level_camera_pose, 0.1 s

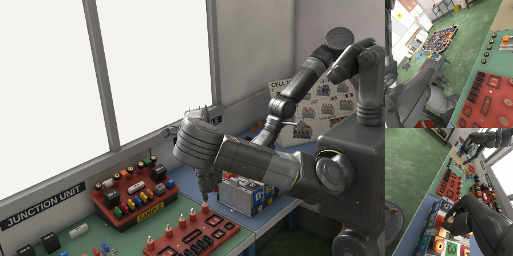R 189 734 1225, 0 100 0, -81 0 -58, 1, tips 15 35 124, 16 59 126, 6 44 74, -10 40 66, -21 39 59. L -20 670 1009, 0 100 0, -17 0 99, 20, tips 15 -22 124, 15 -71 126, 7 -43 74, -10 -40 66, -22 -39 59. Base. Camera 1724, -3 41 91, 100 8 0
R547684556500600500419500442001t500500500i500500500m500500500r500500500l500500500 L495667502500600500483500599020t500500500i500500500m500500500r500500500l500500500 B500500500

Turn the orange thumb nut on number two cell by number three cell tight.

R547683557500600501433501426001 Ll501500499
